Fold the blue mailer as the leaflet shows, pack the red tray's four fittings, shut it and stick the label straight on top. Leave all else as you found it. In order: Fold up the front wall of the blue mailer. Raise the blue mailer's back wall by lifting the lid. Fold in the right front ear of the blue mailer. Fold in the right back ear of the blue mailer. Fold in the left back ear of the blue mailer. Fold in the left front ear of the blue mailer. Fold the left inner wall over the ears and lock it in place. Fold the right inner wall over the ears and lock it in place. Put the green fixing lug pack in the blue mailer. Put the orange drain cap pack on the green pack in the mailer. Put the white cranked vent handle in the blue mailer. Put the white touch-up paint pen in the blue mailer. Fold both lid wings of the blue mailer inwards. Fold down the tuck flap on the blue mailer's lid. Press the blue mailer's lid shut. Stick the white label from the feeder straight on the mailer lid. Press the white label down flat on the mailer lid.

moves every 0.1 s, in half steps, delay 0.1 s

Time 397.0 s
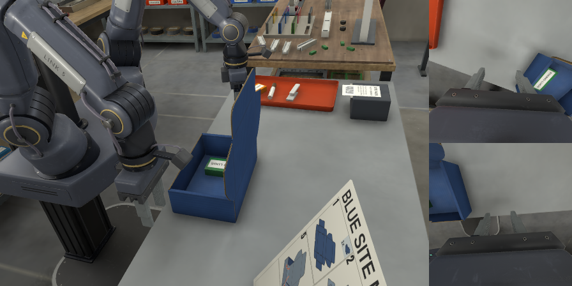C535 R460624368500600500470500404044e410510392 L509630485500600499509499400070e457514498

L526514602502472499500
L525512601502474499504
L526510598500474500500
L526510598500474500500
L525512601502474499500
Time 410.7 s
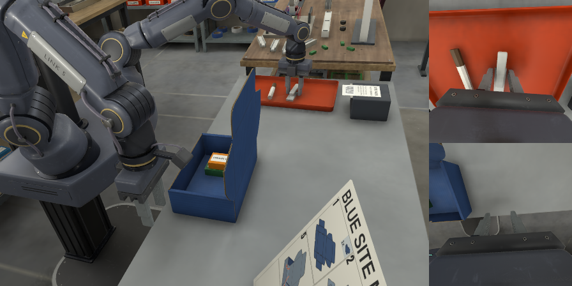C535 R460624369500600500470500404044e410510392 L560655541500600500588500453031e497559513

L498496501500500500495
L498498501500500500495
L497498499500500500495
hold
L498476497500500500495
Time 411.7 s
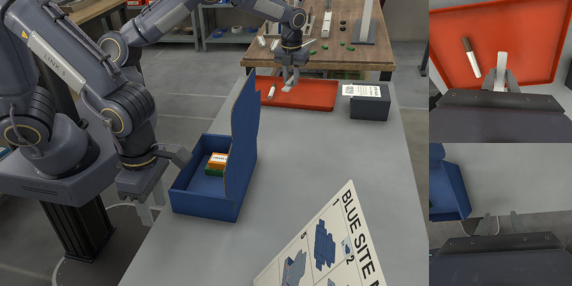C535 R460624369500600500470499404044e410510392 L553641531500600500581500441025e489543508

L435478418500534500500
L433480415498536501500e452444460
L434478417498536501500e452450462
L435480416500536500500e451454470
L434480417500536500500
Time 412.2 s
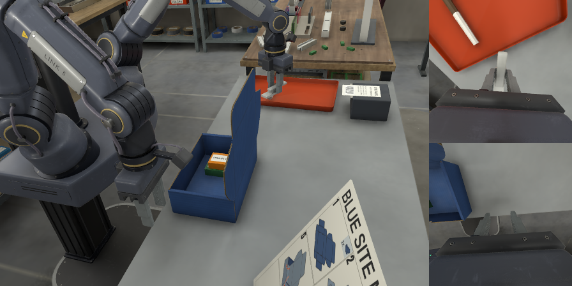C535 R460624369500600500470500404044e410510392 L536636509501600500557500418025e475527498

L433478415501536502500
L434478417501536502500
L435480416500536500500
L436482417498536501500
L435484416498536501500
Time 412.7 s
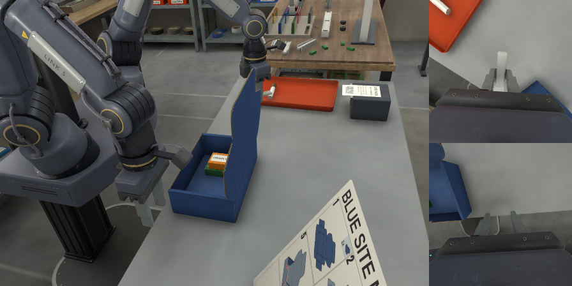C535 R460624368500600500470500404044e410510392 L520631489501600500529500404025e464519494

L440488415500532500500
L443490409500530500500
L449492407500526500500
L456494404498522501500
L462496401498518501500
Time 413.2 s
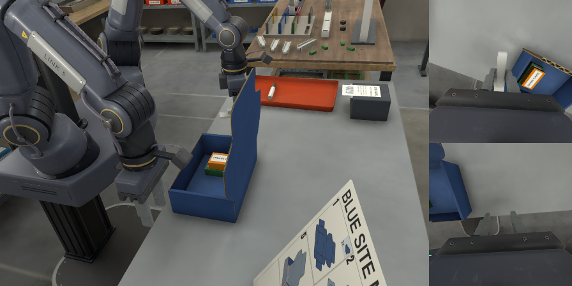C535 R460624368500600500470500404044e410510392 L504628462500600500500500400025e452515486

L462496398500516500500e478512448
L463496400500516500500e477514446
L464496401500516500500
L466496400498516501500
L466496400498516501500
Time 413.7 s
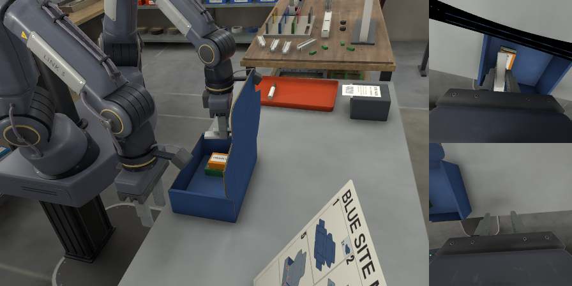C535 R460624368500600500470500404044e410510392 L494628434500600500484500401025e446519472

L464496401500518500500
L462496398499518498500
L467506409497514499500
L476524434498510501500
L485550459498508501500
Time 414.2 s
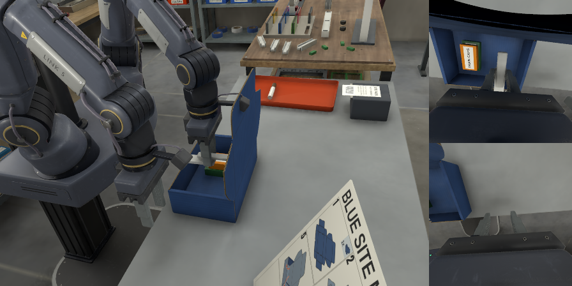C535 R460624368500600500470500404044e410510392 L485630410500600500471500404025e444527459

L495572484
L500584500
L499586503
L498572504
L498552504e505532475
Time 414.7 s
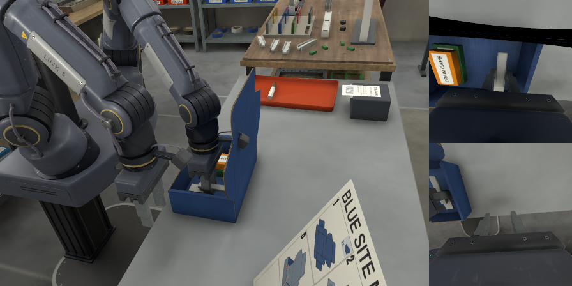C535 R460624368500600500470500404044e410510392 L485651408500600500469500405025e449537451

L499530503e499520484
Le501510494
L501502502500500500514
hold
L498500501
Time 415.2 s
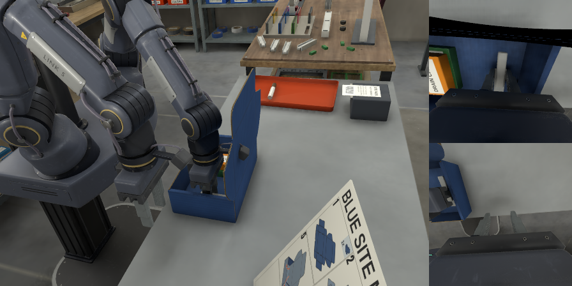C535 R460624368500600500470500404044e410510392 L485655408500600500469500405025e448540449

hold
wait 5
L499498503
L501498504
hold
hold
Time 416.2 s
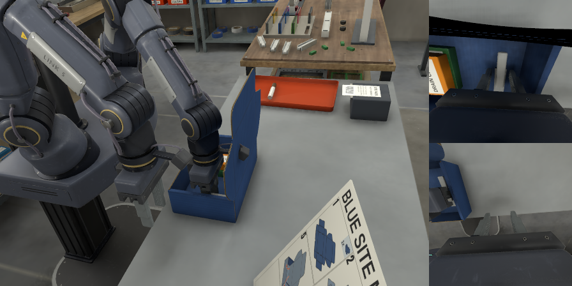C535 R460624368500600500470500404044e410510392 L485655408500600500469500405039e449540449

hold
L498452501
L498406501
L499386503
L501394509500498500500
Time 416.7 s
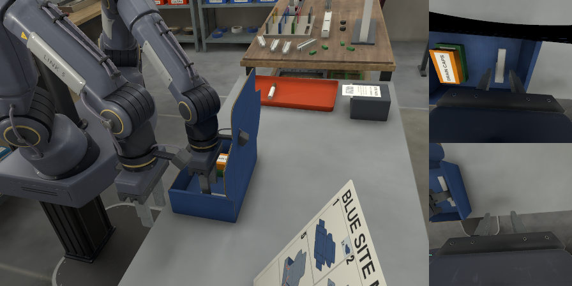C535 R460624368500600500470500404044e410510392 L485639408500600500469500405039e445532455

L509422532500494500500
L519452562502488499500
L528480587502484499500
L533494602500482500500
L535502608500480500500
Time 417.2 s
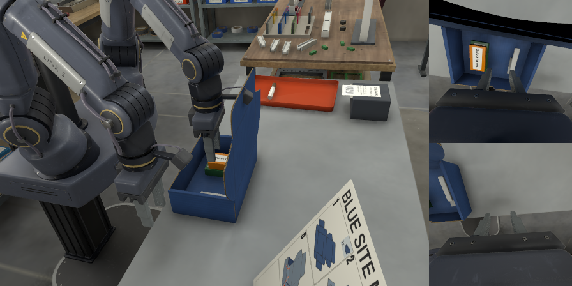C535 R460624368500600500470500404044e410510392 L491628425500600500480500402039e445521468

L535500604500480500500
L535500604500482500500
L533500605500482500500
L533500605500480500500
L536500606500480500500e518490538
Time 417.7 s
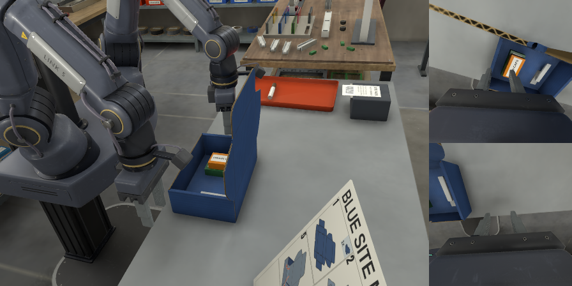C535 R460624368500600500470500404044e410510392 L499628450500600499496499400039e449517479

L536502606502478499500e519494536
L535504601502476499503e521498536
L536506596500472500500e524502532
L536508596500468500504
L537508593500464500500
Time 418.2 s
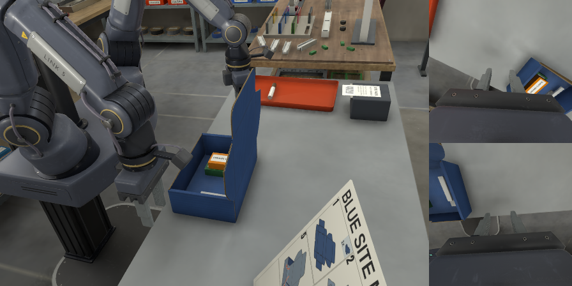C535 R460624368500600500470500404044e410510392 L511630480500600499522499403043e456516491

L539510592500462500500
L535510587502462499500
L537512590502462499503
L536510589500462500500
L536510589500462500500
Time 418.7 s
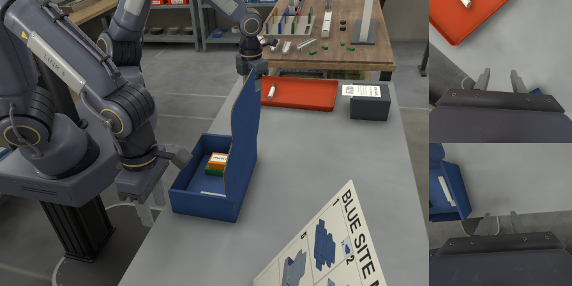C535 R460624368500600500470500404044e410510392 L520633501500600500552500415046e463518497

L537510590500462500500
L536510589500464500503
L537512590502462499500
L537512590502462499500
L538510587500462500500
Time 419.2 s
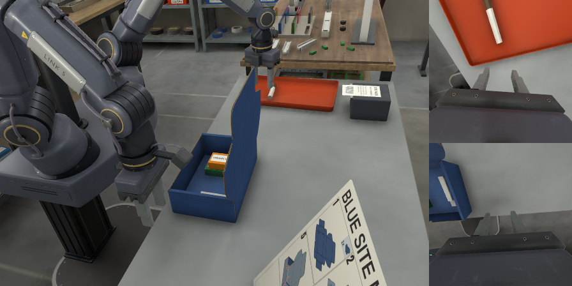C535 R460624369500600500470500404044e410510392 L532636528500600500581500441049e476527505

L536510589500462500503
L537510590502462499500
L535510582501466497500
L521506551499478498500e525532517
hold
